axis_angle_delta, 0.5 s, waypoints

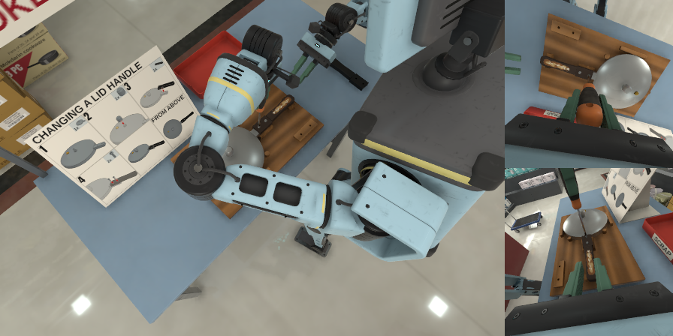R 378 -98 126, 15 83 -53, 98 -18 1, 20. L 404 74 198, 0 1 -100, 9 100 1, 33. Base. Camera 147 487 952, 20 -29 -94, -83 -56 0

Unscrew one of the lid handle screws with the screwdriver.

right position: 0.0 0.0 0.0
left position: 0.0 0.0 -0.7; rotation: 0.00 0.00 -1.00 15.6; gripper: 0.0
base: 0.0 0.0 0.0
